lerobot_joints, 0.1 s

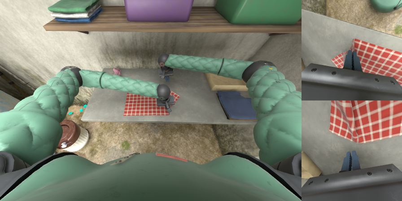R joints 74 35 -92 100 65 -93 71, 776 -146 951, 6 -26 -96, 9 96 -25, 4. L joints 70 24 -99 122 55 -71 103, 518 -125 933, 10 -28 -95, 2 96 -28, 3. Torso joints 823. Base. Head 0 55. Camera 139 0 1570, 57 0 -82, 0 -100 0
{"right_j1.pos": 74.0, "right_j2.pos": 35.4, "right_j3.pos": -91.8, "right_j4.pos": 99.6, "right_j5.pos": 65.2, "right_j6.pos": -93.2, "right_j7.pos": 70.7, "right_grip.pos": 4, "left_j1.pos": 69.8, "left_j2.pos": 23.8, "left_j3.pos": -99.4, "left_j4.pos": 122.3, "left_j5.pos": 54.8, "left_j6.pos": -70.9, "left_j7.pos": 102.7, "left_grip.pos": 2, "t1.pos": 823.1, "forward.pos": 0.0, "left.pos": 0.0, "turn_left.pos": 0.0, "pan.pos": 0.0, "tilt.pos": 55.0}

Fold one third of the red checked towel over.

{"right_j1.pos": 72.0, "right_j2.pos": 39.8, "right_j3.pos": -90.8, "right_j4.pos": 102.5, "right_j5.pos": 65.5, "right_j6.pos": -90.1, "right_j7.pos": 76.7, "right_grip.pos": 17, "left_j1.pos": 69.8, "left_j2.pos": 23.8, "left_j3.pos": -99.4, "left_j4.pos": 122.3, "left_j5.pos": 54.8, "left_j6.pos": -70.9, "left_j7.pos": 102.7, "left_grip.pos": 1, "t1.pos": 823.1, "forward.pos": 0.0, "left.pos": 0.0, "turn_left.pos": 0.0, "pan.pos": 0.2, "tilt.pos": 55.0}
